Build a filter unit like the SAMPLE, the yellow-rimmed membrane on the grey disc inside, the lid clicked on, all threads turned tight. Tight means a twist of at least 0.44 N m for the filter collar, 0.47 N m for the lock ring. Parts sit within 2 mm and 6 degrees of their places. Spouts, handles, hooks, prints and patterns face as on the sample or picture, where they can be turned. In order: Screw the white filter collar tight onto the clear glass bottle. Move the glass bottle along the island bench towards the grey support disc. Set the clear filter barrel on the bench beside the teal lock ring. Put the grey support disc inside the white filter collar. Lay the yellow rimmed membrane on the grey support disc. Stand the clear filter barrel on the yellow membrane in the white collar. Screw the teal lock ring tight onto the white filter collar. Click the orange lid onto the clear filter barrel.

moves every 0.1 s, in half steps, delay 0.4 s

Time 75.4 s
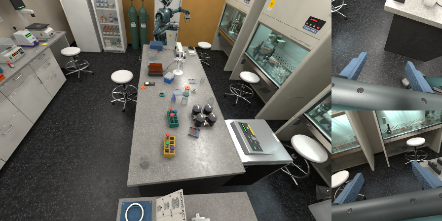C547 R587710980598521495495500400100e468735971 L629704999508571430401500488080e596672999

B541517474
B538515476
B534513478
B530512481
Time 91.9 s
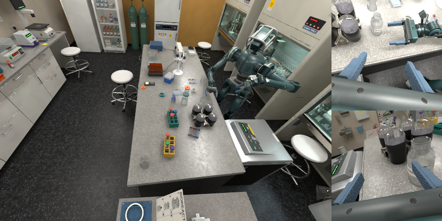C547 R643747543484520403401500516100e670739668 L689704524435571527538500592080e799671500

R432502504504522498500
R418502502504526498500
R428506500504522498500
R448504498502516500500
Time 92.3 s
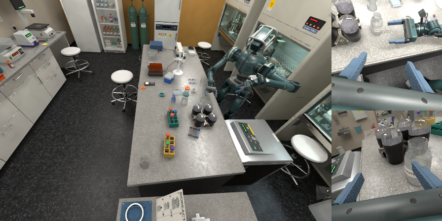C547 R639747543481521404402500519100e670739668 L689704524435571527538500592080e799671500

R474500498500510500500
R492500500
hold
hold
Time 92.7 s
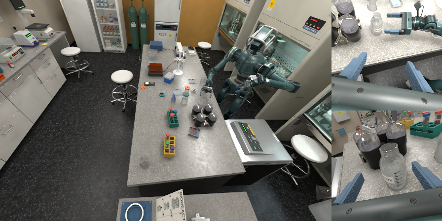C547 R623748543465524409407501536100e674741660 L689704524435571527538500592080e799671500

R498518492
R494536482
R490546470
R486544464
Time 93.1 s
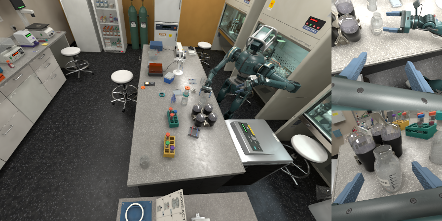C547 R622748543464524410407501538100e675742659 L689704524435571527538500592080e799671500

R486536460
R486526462
R488518464
R488514470
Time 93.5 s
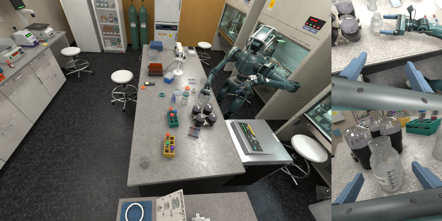C547 R620756538464524410407501538100e674740656 L689704524435571527538500592080e799671500

R492506482
hold
R500502500
R500500500502500500460
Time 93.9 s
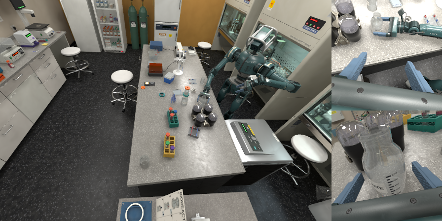C547 R617761530463524410407501538100e670733647 L689704524435571527538500592080e799671500

R500500500500500500460
R502500500500500500460
R498500500500500500460
R500500500500500500460
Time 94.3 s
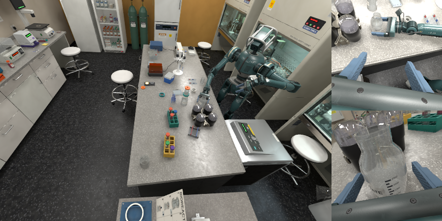C547 R616762529463524410407501538100e668730643 L689704524435571527538500592080e799671500

R500500500500500500460
R502500500500500500490
R500500500500500500490
R500500500500500500490
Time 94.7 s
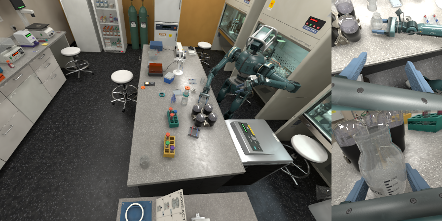C547 R616761528463524410407501538069e668730643 L689704524435571527538500592080e799671500

hold
hold
hold
hold
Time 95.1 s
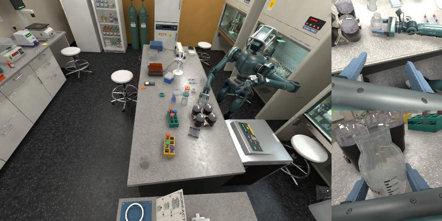C547 R617761528463524410407501538069e668730643 L689704524435571527538500592080e799671500

R506480504500496500500
R514456510500492500500
R528434524500488502500e484508554
R548428538500480502500e472500572
R568448552498476500500e470498588
R580474560498474498500e476494592
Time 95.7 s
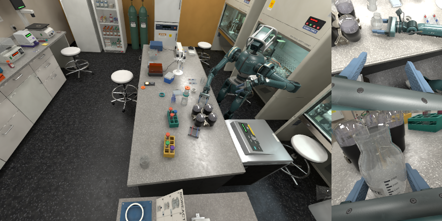C547 R617759529465525410407501536069e668731647 L689704524435571527538500592080e799672500

R586494566500474498500e482490592
R588502568500474500500e482482588
R588508570500476500500e482476584
R588508570500476500500
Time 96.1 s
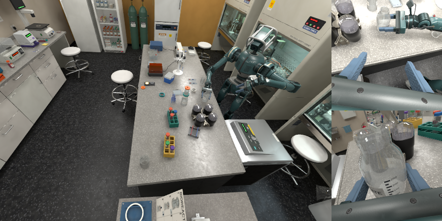C547 R627747537476524406403500525069e664732659 L689704524435571527539500592080e799672500

R588508570500476500500
R584508566498476500500
R570506554498480498500
R548504540500486498500
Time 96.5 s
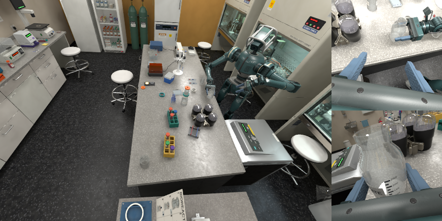C547 R645747551493525403400500507069e660729678 L689704524435571527539500592080e799672500

R526502522
hold
R502500500
hold
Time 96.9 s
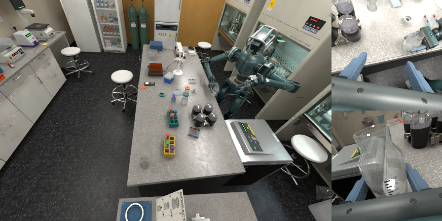C547 R662749565510524403400500490069e655718691 L689704524435571527538500592080e799672500

hold
B495500493
B486501479
B477502464
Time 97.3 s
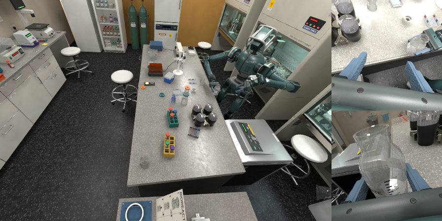C547 R665749568513524404401501487069e653714692 L689704524435571527538500592080e799672500

B469504452
B462505442
B457505434
B454506430
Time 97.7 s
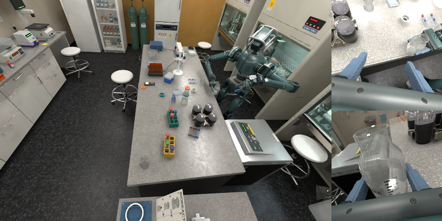C547 R666749573509524403400501491069e657714696 L687704529436571530542500591080e797672501

B454506428
B455506429
B458506434
B463505443
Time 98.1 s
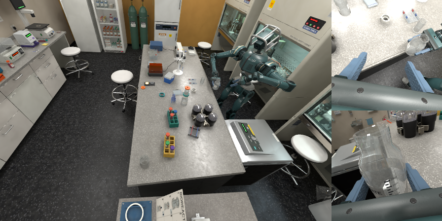C547 R673749599491524403400501510069e684714719 L686704551443571541558500581080e789672503

B470504453
B478502465
B487501479
B497500490
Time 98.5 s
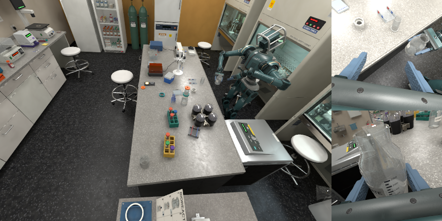C547 R687749626471524407405501530069e723714742 L689704576452571552574500567080e780672507

B509501489
B524503475
B537504458
B548504444
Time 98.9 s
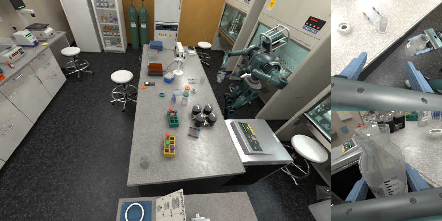C547 R694749636462524411408500539069e745714750 L693704587457571556580500560080e775672510

B555504436
B558505432
B558505433
B554504437
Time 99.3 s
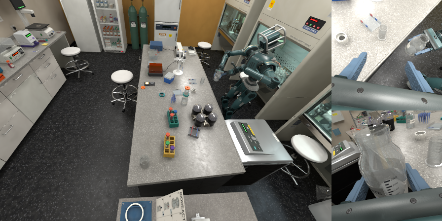C547 R682749645454524415412500547069e744714752 L676704596463571560585500553080e757672512

B547504446
B536503458
B523502473
B508501489
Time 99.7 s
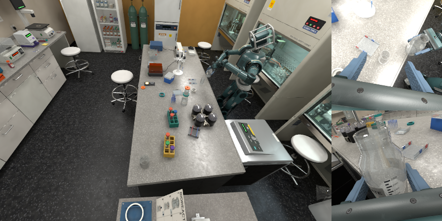C547 R657749671436524427425501566069e742714763 L640704625478571567595500532080e695672527

hold
hold
hold
hold
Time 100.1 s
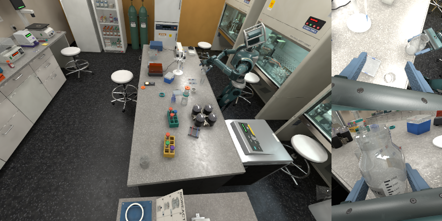C547 R649749684430524433431501572069e742714767 L628704639484571568597500523080e675672536

hold
hold
L488508474494486494500
L474520446488472486500
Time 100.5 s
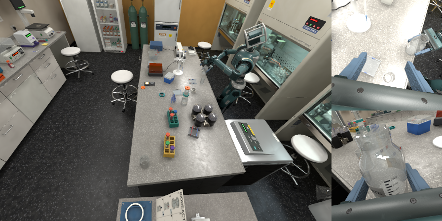C547 R650749683430524433431501572069e743714767 L629704638483571569597500524080e675672536

L466532422484460478500
L462542408482452474500
L460550406478446472500
L462558412476444470500
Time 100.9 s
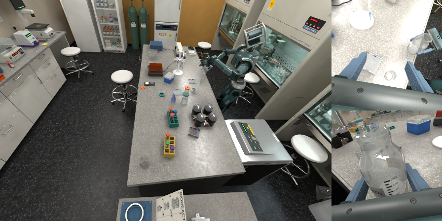C547 R650749683430524433431501572069e743714767 L627705635481574565595498531080e676672535

L468566420476444470500
L474574426476444472500
L478582434476444472500e478492520
L482588442476444472500e468494528
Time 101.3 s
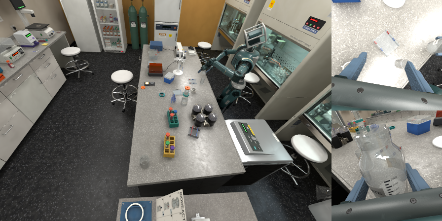C547 R650749683430524433431501572069e743714767 L619715615476586545576487564080e679673532

L486592452478446472500e462504534
L492598462478448472500e458510540
L494582472482458478500e464508538
L498558484486470486500
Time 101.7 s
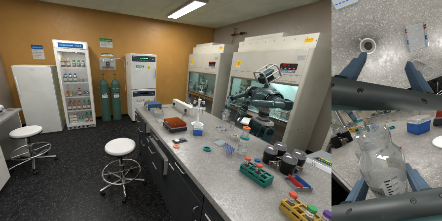C516 R689646698457524413410501544069e747611808 L682629607477597513505488599080e764570568

L502530494496484492500
hold
L501500498500500500500
hold
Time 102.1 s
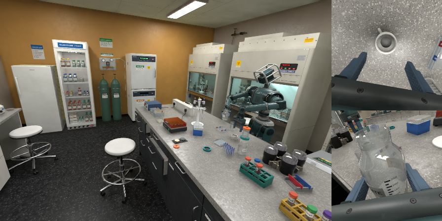C516 R688646698457524413410501544069e746611808 L683648599498600502469498595080e753572572

L498502499
L490518498
L481534495
L481542493
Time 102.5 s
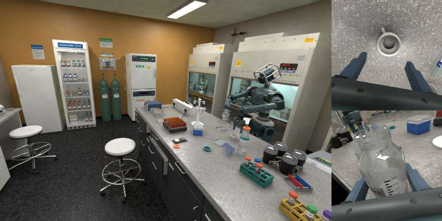C516 R689646698457524413410501544069e747611808 L684650599500600500465500594080e750572573

L487544495
L491542497
L494536498
L498522499
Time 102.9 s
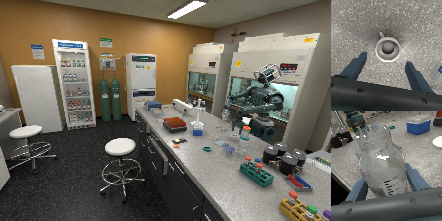C516 R688646698457524413410501544069e747611808 L681655598500600500465500594080e748574575

hold
hold
L500498500500500500471
hold
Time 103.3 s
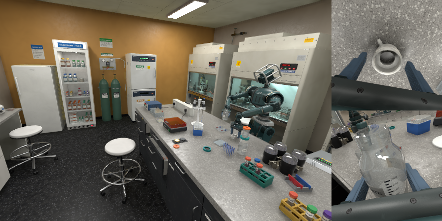C516 R688646698457524413410501544069e747611808 L679664598500600501465500594080e745577577

hold
hold
hold
hold
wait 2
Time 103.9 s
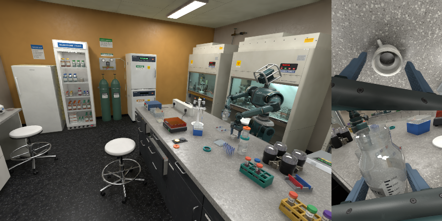C516 R688646698457524413410501544069e747611808 L679664597500600501465500594080e744578577

hold
hold
L500500500500500500492
hold
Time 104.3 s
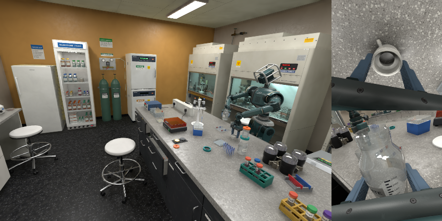C516 R688646698457524413410501544069e747611808 L679664598500600501465500594057e744578577

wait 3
L501476503500504500500
L502450507500512500500
L501424515500530500500
L501406526500546500500
L502398529500552500500
L503398531501554498500e504460501
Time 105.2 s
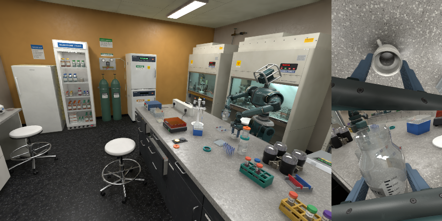C516 R688646698457524413410501544069e747611808 L679660598500600501467500594056e745577577

L504400536499556497500
L503402544498558499500
L504410557501560498500
L506420570501564498500
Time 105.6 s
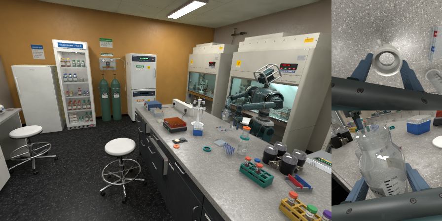C516 R688646698457524413410501544069e747611808 L679640603499600500501500600056e748571575

L507438584500566500500
L508454595500564500500
L507472601501560498500
L507486607501558498500e457478546
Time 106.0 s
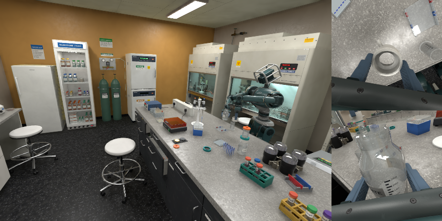C516 R689646698457524413410501544069e747611808 L680619614500600500545500589056e747563577

L508494610500556500500
L509498608500554500500
L509500608502554501500
L507500607502554501500
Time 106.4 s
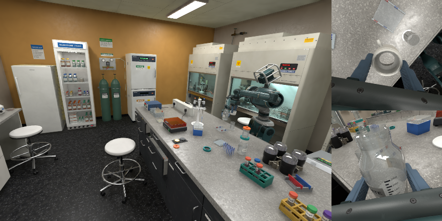C516 R688646698457524413410501544069e747611808 L682611635501600500581500558056e739558584

L509500608500554500500
L510500610500554500500e461492577
L509500608500554500500e466492581
L509500603500550500500
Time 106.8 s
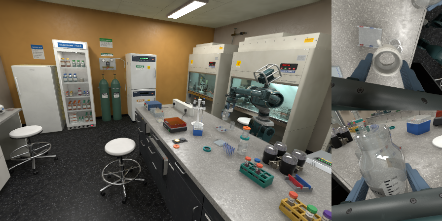C516 R688646698457524413410501544069e747611808 L684610658500600500598500520056e729556596

L507500584502542501500
L506500560502530501500
L503500533500516500500
L500500511500506500500
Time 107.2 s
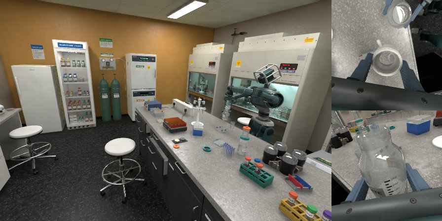C516 R688646698457524413410501544069e747611808 L686610682500600499598499479056e720554613

hold
hold
hold
hold
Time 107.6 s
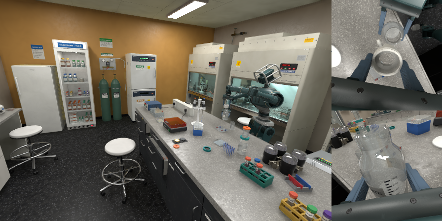C516 R688646698457524413410501544069e747611808 L687610693500600499592500460056e717555624

L515504518
L527508536
L528514540
L522518532
L513522518
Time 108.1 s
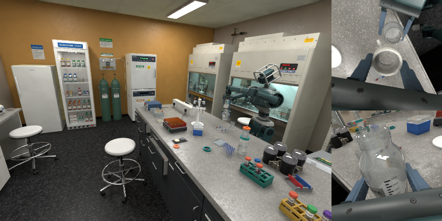C516 R688646698457524413410501544069e747611808 L687610693500600500592500460056e717555624

L504524506
L501526503
L500526500
L500524500
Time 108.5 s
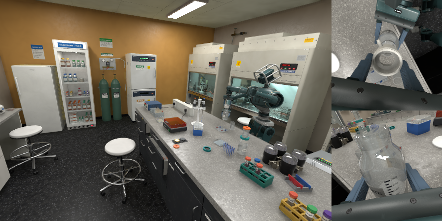C516 R688646698457524413410501544069e747611808 L692613701500600499592500460056e715556629

L500522500
L502514501
L500504500
hold
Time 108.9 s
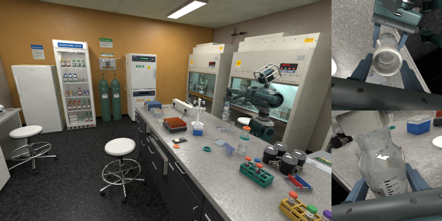C516 R688646698457524413410501544069e747611809 L693619701500600500592500460056e714559630

hold
L500502500500540500500
L500504500500584500500
L500504500500600500500e498506499
L500504500499600502500
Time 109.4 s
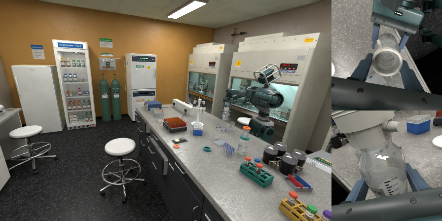C516 R689646698457524413410501544069e747611808 L693621701501600500592499460056e714560630

L500502500499602502500
L500504500498602499500
L498504499498602499500
L500504500499602502500
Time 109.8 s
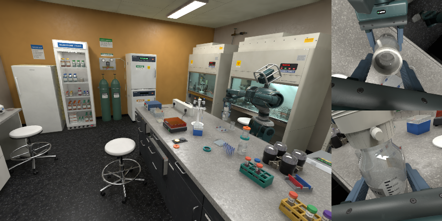C516 R689646698457524413410500544069e747611808 L693622701501600500562500422056e714561630

L501504498499602502500
L501504498499602502500
L501502498500602500500
L501502498500596500500
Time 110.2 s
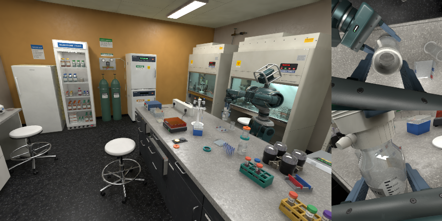C516 R688646698457524413410500544069e747611808 L693622702501600500492500400056e714563630

L501502498500560500500
L501502498500522500500
hold
hold
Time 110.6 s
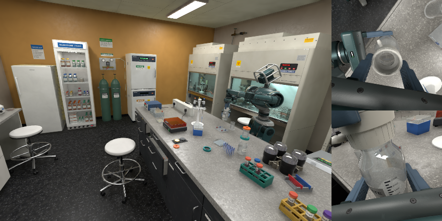C516 R688646698457525413410499544069e747611808 L693622702500600500426500433056e713566629

L501502498500500500512
hold
hold
hold
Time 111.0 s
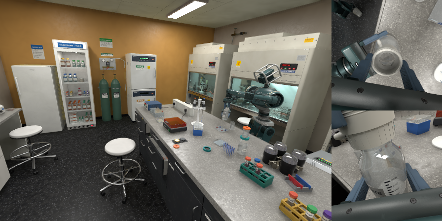C516 R688646698457525413410499544069e747611808 L693622702500600500410500456056e713566629

L500500500
hold
L500500500500492500500
L500500500500454500500e502488501
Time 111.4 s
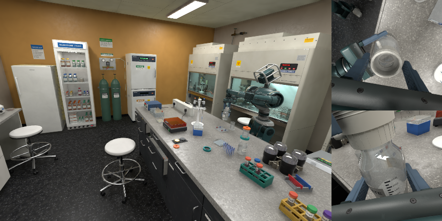C516 R688646698457524413410501544069e746611808 L693622701500600500410500456068e713566629

L500500500499414502500
L500498500501394503500
L500498500502392501500
L501500498503390499500
L500500500502392501500
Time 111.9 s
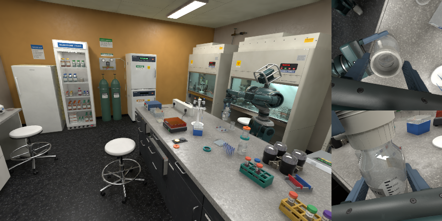C516 R688646698457524413410501544069e747611808 L693622701500600500418500443068e713566629

L500498500500390500500
L500498500500390500500e503482503
L500500500502392501500
L500500500502392501500
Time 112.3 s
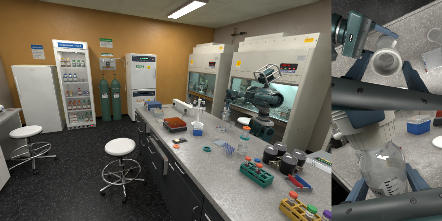C516 R688646698457524413410501544069e747611808 L693622701500600500485500401068e714564629

L500498500502390501500
L500498500502390501500
L502500501500392500500e503484503
L500500500500390500500
